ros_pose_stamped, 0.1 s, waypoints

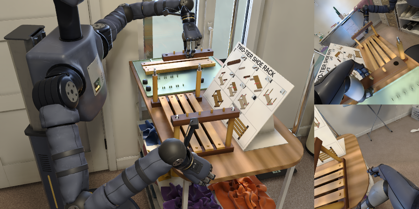R 481 -202 84, -19 73 -65, 89 -15 -43, 96, tips 15 -12 123, 21 106 124, 4 106 125, -13 107 122, -28 104 102. L 432 397 205, -1 1 -100, -36 93 1, 29, tips 15 -24 124, 24 -68 125, 7 -69 125, -10 -43 56, -22 -42 51. Base. Camera 459 -968 806, -10 83 -55, 99 12 -1
right_pose: {position: {x: 0.4814, y: -0.2024, z: 0.0840}, orientation: {x: -0.745, y: -0.521, z: -0.144, w: 0.391}}
right_gripper: {position: 0.0960}
right_thumb: {thumb_x: 0.0150, thumb_y: -0.0121, thumb_z: 0.1231}
right_index: {index_x: 0.0211, index_y: 0.1057, index_z: 0.1242}
right_middle: {middle_x: 0.0040, middle_y: 0.1063, middle_z: 0.1253}
right_ring: {ring_x: -0.0125, ring_y: 0.1067, ring_z: 0.1216}
right_little: {little_x: -0.0281, little_y: 0.1044, little_z: 0.1022}
left_pose: {position: {x: 0.4322, y: 0.3970, z: 0.2050}, orientation: {x: 0.182, y: -0.983, z: -0.005, w: 0.007}}
left_gripper: {position: 0.0294}
left_thumb: {thumb_x: 0.0150, thumb_y: -0.0242, thumb_z: 0.1242}
left_index: {index_x: 0.0237, index_y: -0.0684, index_z: 0.1254}
left_middle: {middle_x: 0.0067, middle_y: -0.0688, middle_z: 0.1248}
left_ring: {ring_x: -0.0101, ring_y: -0.0429, ring_z: 0.0560}
left_little: {little_x: -0.0219, little_y: -0.0415, little_z: 0.0511}
base: {forward: 0.0000, left: 0.0000, turn_left: 0.000}

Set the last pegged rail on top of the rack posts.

right_pose: {position: {x: 0.4813, y: -0.2021, z: 0.0845}, orientation: {x: -0.742, y: -0.523, z: -0.143, w: 0.395}}
right_thumb: {thumb_x: 0.0149, thumb_y: -0.0120, thumb_z: 0.1231}
left_pose: {position: {x: 0.4171, y: 0.3549, z: 0.2350}, orientation: {x: 0.190, y: -0.982, z: 0.002, w: 0.005}}
left_gripper: {position: 0.0149}
left_thumb: {thumb_x: 0.0160, thumb_y: -0.0366, thumb_z: 0.1215}
left_index: {index_x: 0.0230, index_y: -0.0611, index_z: 0.1232}
left_middle: {middle_x: 0.0064, middle_y: -0.0626, middle_z: 0.1229}
left_ring: {ring_x: -0.0102, ring_y: -0.0432, ring_z: 0.0558}
left_little: {little_x: -0.0213, little_y: -0.0417, little_z: 0.0518}
base: {forward: -0.0002, left: 0.0000, turn_left: 0.001}
